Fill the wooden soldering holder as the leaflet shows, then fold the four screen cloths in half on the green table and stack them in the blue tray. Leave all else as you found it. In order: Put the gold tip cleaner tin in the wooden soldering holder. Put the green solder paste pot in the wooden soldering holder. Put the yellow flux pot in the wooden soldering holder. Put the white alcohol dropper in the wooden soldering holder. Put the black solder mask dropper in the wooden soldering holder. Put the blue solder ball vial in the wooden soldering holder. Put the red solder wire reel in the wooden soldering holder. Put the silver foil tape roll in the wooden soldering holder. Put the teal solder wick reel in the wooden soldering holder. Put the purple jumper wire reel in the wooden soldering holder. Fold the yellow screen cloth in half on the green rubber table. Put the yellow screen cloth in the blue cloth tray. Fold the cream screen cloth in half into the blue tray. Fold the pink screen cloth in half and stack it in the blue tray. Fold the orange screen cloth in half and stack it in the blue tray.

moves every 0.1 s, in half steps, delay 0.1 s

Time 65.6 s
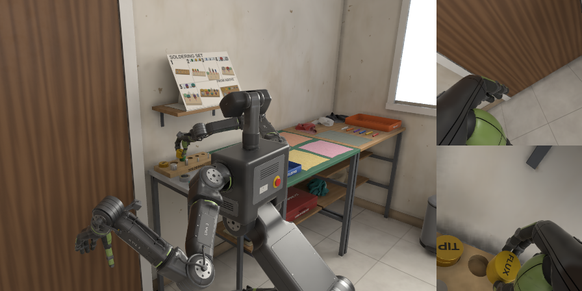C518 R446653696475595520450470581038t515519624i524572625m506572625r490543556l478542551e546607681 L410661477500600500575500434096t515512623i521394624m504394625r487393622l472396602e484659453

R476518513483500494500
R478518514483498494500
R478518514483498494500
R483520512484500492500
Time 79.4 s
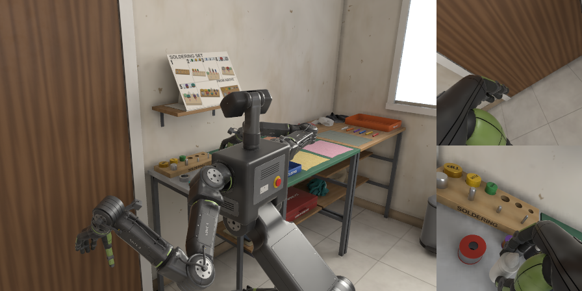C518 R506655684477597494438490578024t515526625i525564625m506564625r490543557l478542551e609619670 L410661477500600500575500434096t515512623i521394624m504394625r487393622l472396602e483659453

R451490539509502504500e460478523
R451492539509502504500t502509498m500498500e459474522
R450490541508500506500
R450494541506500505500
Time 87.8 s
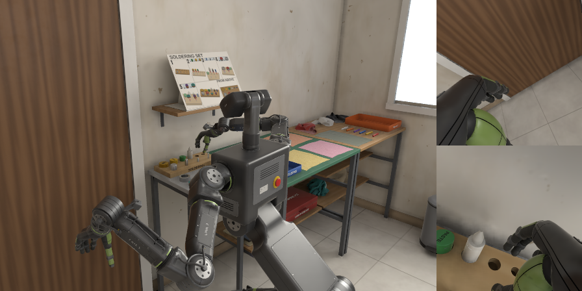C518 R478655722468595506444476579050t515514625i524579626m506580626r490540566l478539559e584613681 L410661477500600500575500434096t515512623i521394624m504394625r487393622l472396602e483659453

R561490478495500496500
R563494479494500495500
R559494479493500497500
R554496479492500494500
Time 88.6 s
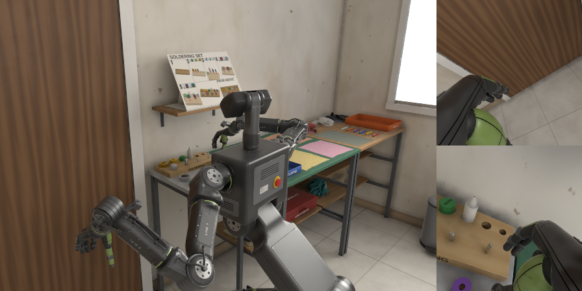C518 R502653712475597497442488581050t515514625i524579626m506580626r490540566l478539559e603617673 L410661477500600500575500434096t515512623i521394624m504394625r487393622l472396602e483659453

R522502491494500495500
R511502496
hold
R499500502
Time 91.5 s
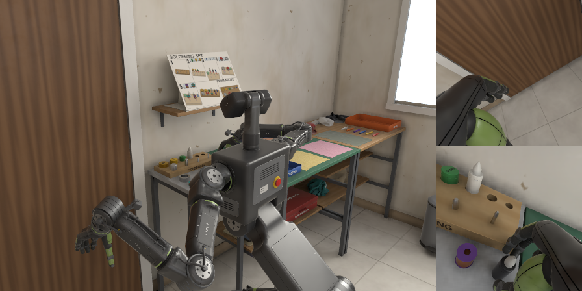C518 R507666710478597492442493581038t515520625i524573625m506573625r490540566l478539559e606620672 L410661477500600500575500434096t515512623i521394624m504394625r487393622l472396602e483659453

Rt500506500i500495500m500494500
Rt500506500i500493500m500495500
Rt500505500i500493500m500495500
Rt500505500i500494500m500494500
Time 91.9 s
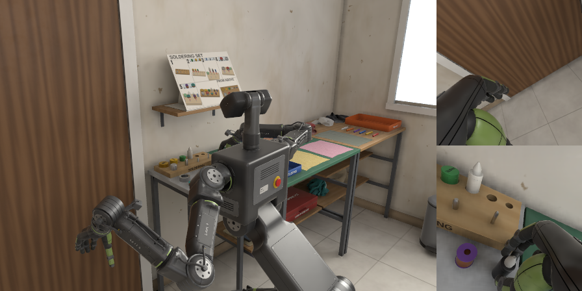C518 R507666710478597492442493581021t515529625i524565626m506565626r490540566l478539559e606620672 L410661477500600500575500434096t515512623i521394624m504394625r487393622l472396602e483659453

Rt500501500i500498500m500494500
Rt500503499i500497499m500499499
Rt500508498i499495499m500498499r500500499l500501499
Rt500510497m500498498r500500497l501501497
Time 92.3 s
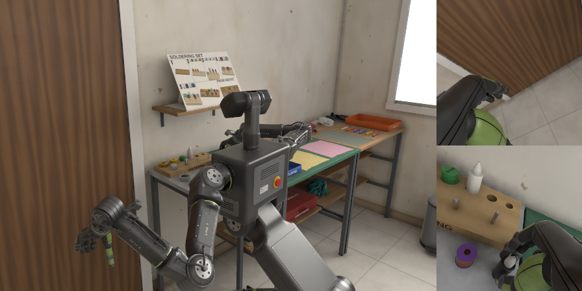C518 R507666710478597492442493581019t515529625i524563626m506563626r490540566l478539559e606620672 L410661477500600500575500434096t515512623i521394624m504394625r487393622l472396602e483659453

hold
Rt501508498i499495498r500500497l501500497
Rm500496499r500500497
Rl500500498
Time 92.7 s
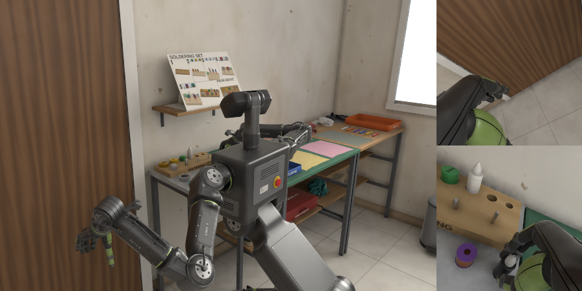C518 R507666710478597492442493581018t515530625i524563626m506563625r490540562l479539555e606620672 L410661477500600500575500434096t515512623i521394624m504394625r487393622l472396602e483659453

Rr500500497l500501498
Rr500501498
R497492501t502509498r500501498l500501498
R497484501
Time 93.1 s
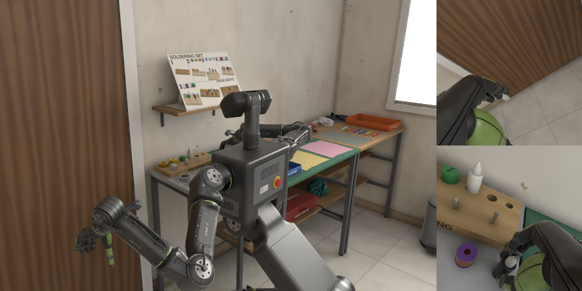C518 R507666710478597492442493581018t515530625i524563626m506563625r490541559l479540553e606620672 L410661477500600500575500434096t515512623i521394624m504394625r487393622l472396602e483659453

R497474501
R498470504r500501499
R494466508
R488468512500498500500e487484505
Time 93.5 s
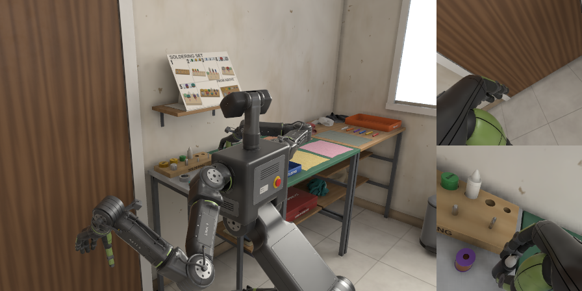C518 R507660711478597492442493581018t515530625i524563626m506563625r490541558l478541552e605619672 L410661477500600500575500434096t515512623i521394624m504394625r487393622l472396602e483659453

R473478520504498502500
R460486530505500504500
R454496536505500504500
R454498538507500503500
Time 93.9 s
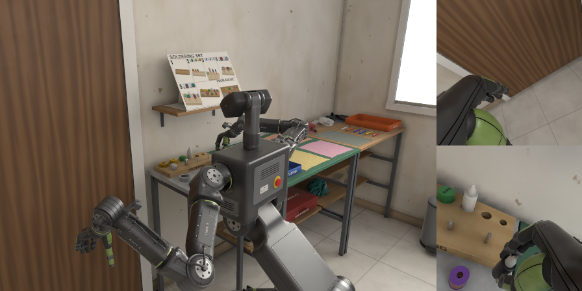C518 R500656715476597494442491581018t515530625i524563626m506563625r490542558l478541552e598616676 L410661477500600500575500434096t515512623i521394624m504394625r487393622l472396602e483659453

R454498538507500503500
R452498537506500505500
R452498533
R452502526504502502500
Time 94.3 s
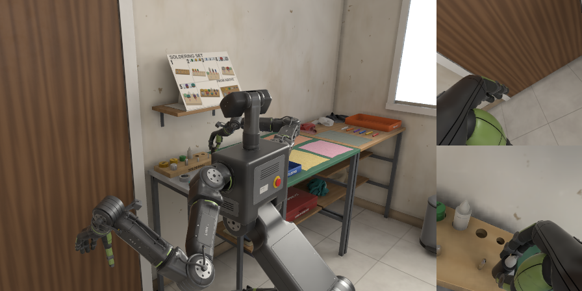C518 R490656723473596498442485580018t515530625i524563626m506563625r490542558l478541552e589614680 L410661477500600500575500434096t515512623i521394624m504394625r487393622l472396602e483659453

R452502517502502501500
R455504512498500499500e451484510
R455502507495500497500e449484509
R455502507495500496500
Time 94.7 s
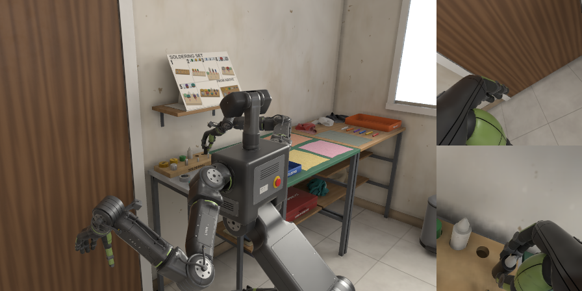C518 R480656727474596498442486580018t515530625i524563626m506563625r490542558l478541552e578611682 L410661477500600500575500434096t515512623i521394624m504394625r487393622l472396602e483659453

R457504506495500496500
R463508505495500496500
R470504503
R479506503496500498500
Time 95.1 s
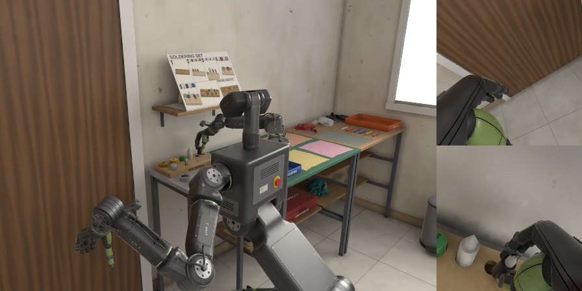C518 R471657727477597494442491581018t515530625i524563626m506563625r490542558l478541552e568611683 L410661477500600500575500434096t515512623i521394624m504394625r487393622l472396602e483659453

R486506502496500498500
R490504502
hold
hold
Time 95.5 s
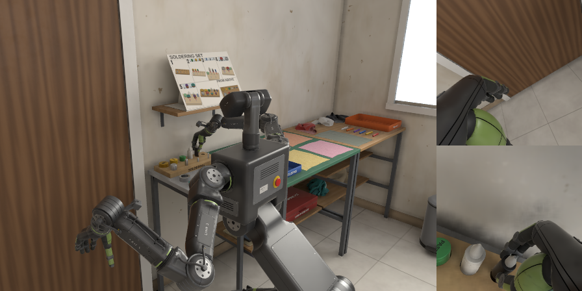C518 R468659728478597492441493581018t515530625i524563626m506563625r490542558l478541552e565611683 L410661477500600500575500434096t515512623i521394624m504394625r487393622l472396602e483659453

R500500500498500499500
hold
hold
hold
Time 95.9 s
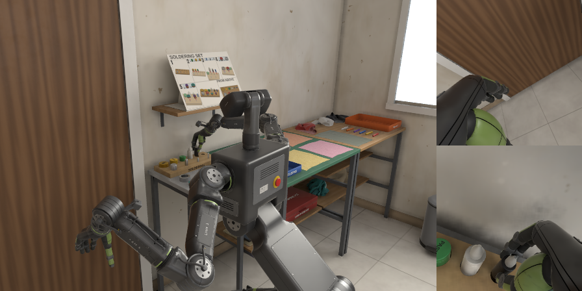C518 R468659727478597492441494581018t515530625i524563626m506563625r490542558l478541552e565611683 L410661477500600500575500434096t515512623i521394624m504394625r487393622l472396602e483659453

hold
hold
R502498501
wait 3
R502502501
R502504501
R502508501
R501508503
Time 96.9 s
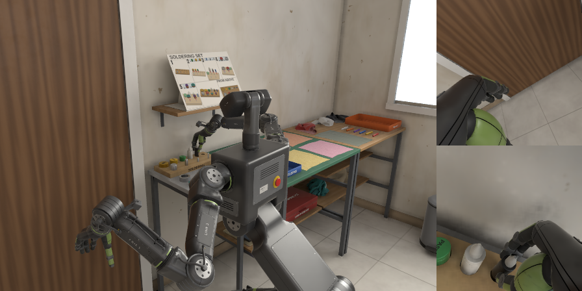C518 R468659727478597492441493581018t515530625i524563626m506563625r490542558l478541552e565611683 L410661477500600500575500434096t515512623i521394624m504394625r487393622l472396602e483659453

R501510503
R500510500
R500508500
R502508501
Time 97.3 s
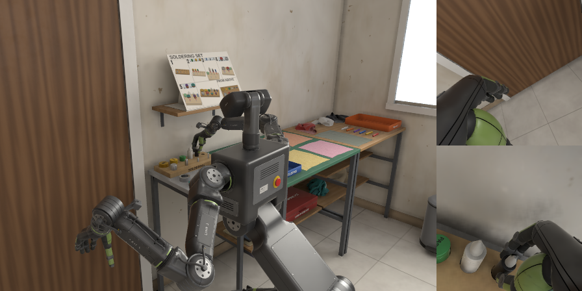C518 R469661728478597492441494581018t515530625i524563626m506563625r490542558l478541552e565612684 L410661477500600500575500434096t515512623i521394624m504394625r487393622l472396602e483659453

R502508501
R500508500
R499508502t500508498i500495499m500496498
R499508502
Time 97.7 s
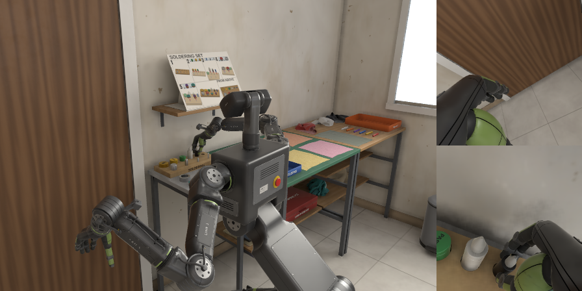C518 R469664728478597492441493581018t515530625i524563626m506563625r490542558l478541552e565613684 L410661477500600500575500434096t515512623i521394624m504394625r487393622l472396602e483659453

R500506500
R500506500
R501500503
hold
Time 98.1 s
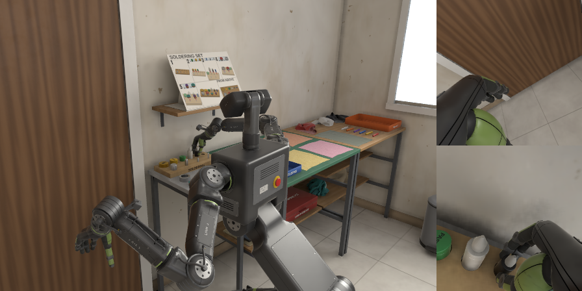C518 R469664728478597492441493581017t515530625i525563626m506563625r490542558l478541552e565613684 L410661477500600500575500434096t515512623i521394624m504394625r487393622l472396602e483659453

hold
R500500500
hold
hold
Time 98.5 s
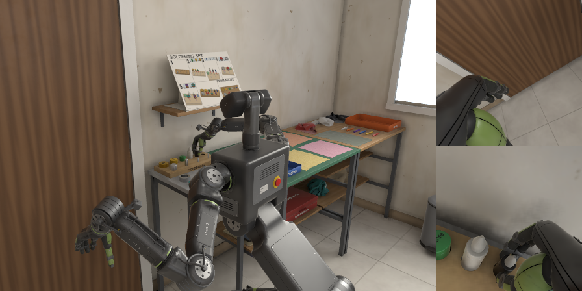C518 R469664728478597492441493581017t515530625i524563626m506563625r490542558l478541552e565613684 L410661477500600500575500434096t515512623i521394624m504394625r487393622l472396602e483659453

Rt501504499i499498499m500498499
Rt501500500i500499500m500499500
Rt500498500i500502500m500502500
Rt500496500i500504500m500504500
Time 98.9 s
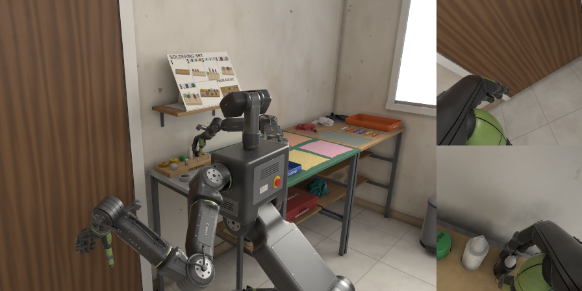C518 R469664728478597492441493581020t516529625i525564626m507563625r490542558l478541552e565613684 L410661477500600500575500434096t515512623i521394624m504394625r487393622l472396602e483659453

Rt500490500i500512500m500511500r500500502l500500502
Rt500492500i500510500m500509500r500499504
Ri499505499m500505500l501497503
Rr500500503l501498503
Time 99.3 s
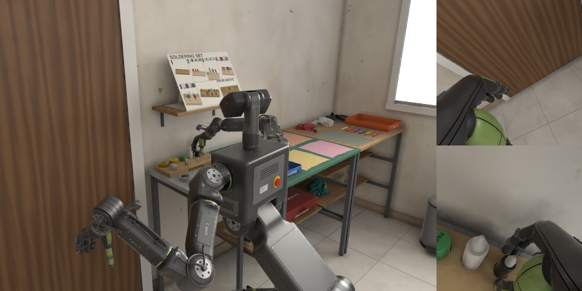C518 R469664728478597492441494581038t515520625i524574626m507573625r490541561l479540555e565613684 L410661477500600500575500434096t515512623i521394624m504394625r487393622l472396602e483659453

Rr500500503l500499503
Rl500500502
Rr500500502l500500502
Rr500500502
Rl500500501
Rr500499501l500500501
hold
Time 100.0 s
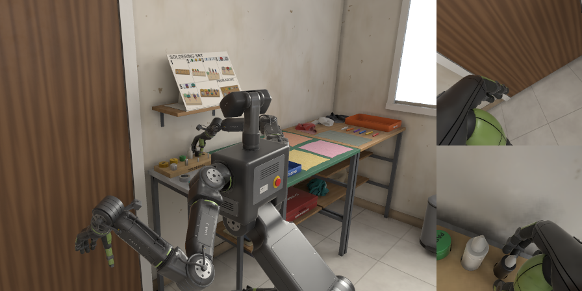C518 R469664728478597492441493581039t515520625i523573625m507573625r490540566l478539559e565613684 L410661477500600500575500434096t515512623i521394624m504394625r487393622l472396602e483659453

hold
R504498502
R508496506502500501500
R516494512
R521492516502500501500
R525490518504502502500
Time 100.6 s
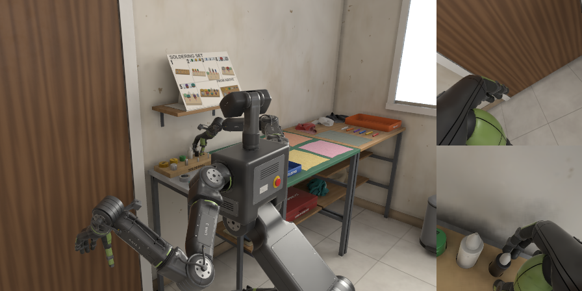C518 R472663730477597493441492581039t515520625i523573625m507573625r490540566l478539559e568613684 L410661477500600500575500434096t515512623i521394624m504394625r487393622l472396602e483659453

R525488518
R529486514504500502500
R534484503505500504500
R539484492506500505500
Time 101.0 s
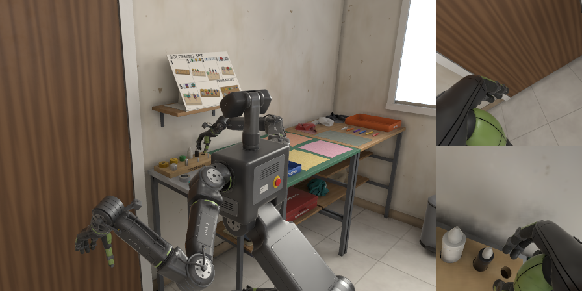C518 R478660732475597496442488581039t515520625i523573625m507573625r490540566l478539559e574613683 L410661477500600500575500434096t515512623i521394624m504394625r487393622l472396602e483659453

R541482484508500506500
R542480476506500505500
R543482469505500504500
R542488462502500501500
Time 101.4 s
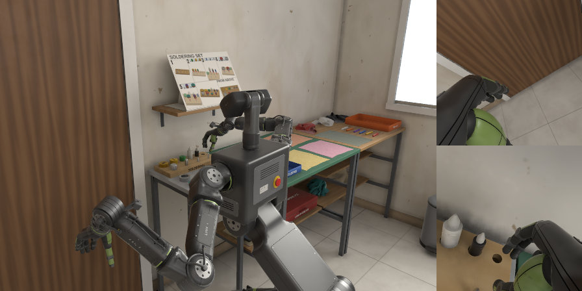C518 R487656727472596502443482580039t515520625i523573625m507573625r490540566l478539559e587614680 L410661477500600500575500434096t515512623i521394624m504394625r487393622l472396602e483659453

R541494451499500497500
R540496444496500494500
R542498444496500494500
R542498444495498496500
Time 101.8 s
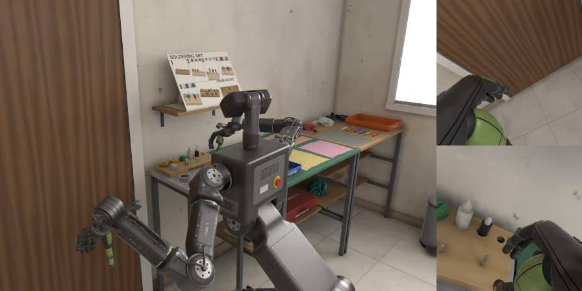C518 R496655716474597501443484581039t515520625i523573625m507573625r490540566l478539559e597616676 L410661477500600500575500434096t515512623i521394624m504394625r487393622l472396602e483659453

R542500444495498496500
R540498444494500495500
R540498444494500493500
R539498445496500494500
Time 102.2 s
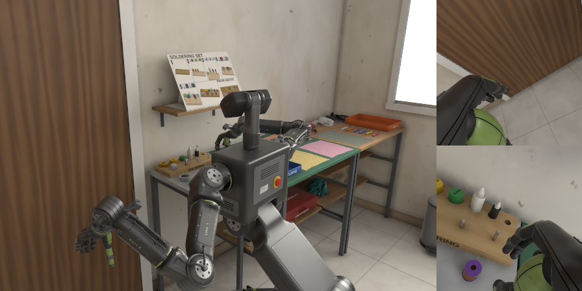C518 R506655703478597498442489581039t515520625i523573625m507573625r490540566l478539559e607619671 L410661477500600500575500434096t515512623i521394624m504394625r487393622l472396602e483659453

R536500451495500496500
R532502455495500496500
R530506459
R529506461496500498500
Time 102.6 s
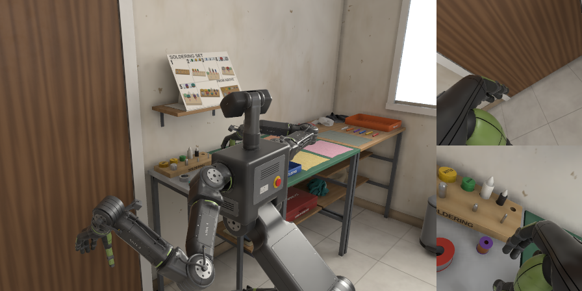C518 R514655693480598496442492581039t515520625i523573625m507573625r490540566l478539559e613621666 L410661477500600500575500434096t515512623i521394624m504394625r487393622l472396602e483659453

R529506461496500498500
R523506465496500498500
R516504475
R510502487
